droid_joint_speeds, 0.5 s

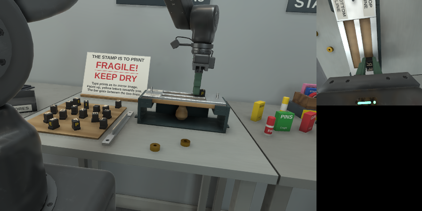R joints 22 50 71 0 59 -110, 573 -279 105, 0 0 -100, 100 -5 0, 18. Torso joints 468. Base. Camera -85 -207 251, 95 8 -31, 10 -99 6

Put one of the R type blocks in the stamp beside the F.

[0.00, 0.00, 0.00, 0.00, 0.00, 0.00, 0.70, 0.000, 0.000, 0.000, 0.000]
